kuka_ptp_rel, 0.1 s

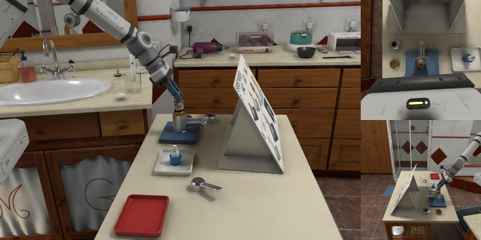R joints -17 36 96 -43 25 -113, 719 135 155, 54 -13 -83, -24 -97 0, 23. Torso joints 487. Camera 589 -966 533, 11 91 -39, 99 -14 -4

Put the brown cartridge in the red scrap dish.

PTP_REL {A1 0.55, A2 -1.10, A3 0.63, A4 0.30, A5 0.61, A6 -0.03}
GRIP(13.3)
